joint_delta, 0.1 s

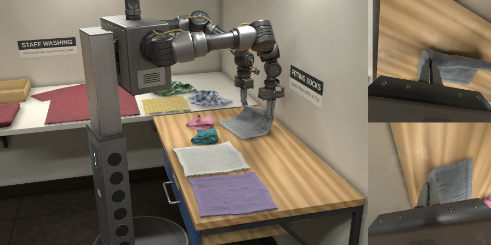R joints 97 18 -125 76 -59 14 65, 604 -214 905, 0 1 -100, -100 8 0, 4. L joints 94 -12 -125 56 -61 23 -22, 594 -8 907, 0 0 -100, -8 -100 0, 4. Torso joints 783. Base. Camera -553 -1725 1608, 40 84 -37, 90 -44 -3

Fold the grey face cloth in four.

R500518508550499472520498 L506521525566495462533496 B500500500
